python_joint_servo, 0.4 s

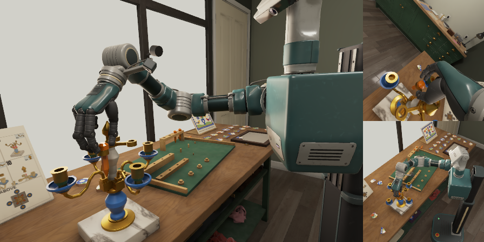R joints 84 10 -58 88 82 -83 0, 508 160 271, -1 0 -100, 26 96 0, 36, tips 15 21 124, 24 72 125, 7 73 125, -10 41 63, -22 40 57. Torso joints 635. Base. Camera 248 553 399, 19 -96 -19, -98 -18 -4
arm.servo_j([1.461, 0.170, -1.017, 1.534, 1.433, -1.450, -0.007])
arm.gripper.move(0.036)
arm.move_thumb(0.015, 0.021, 0.124)
arm.move_index(0.024, 0.072, 0.125)
arm.move_middle(0.007, 0.073, 0.125)
arm.move_ring(-0.010, 0.041, 0.063)
arm.move_little(-0.022, 0.040, 0.057)
torso.move(0.635)
base.move(0.000, 0.000, 0.000)

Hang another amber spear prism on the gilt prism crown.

arm.servo_j([1.464, 0.171, -1.015, 1.532, 1.435, -1.453, -0.008])
arm.move_thumb(0.014, 0.021, 0.124)
arm.move_middle(0.006, 0.073, 0.125)
arm.move_ring(-0.010, 0.041, 0.066)
arm.move_little(-0.022, 0.039, 0.060)
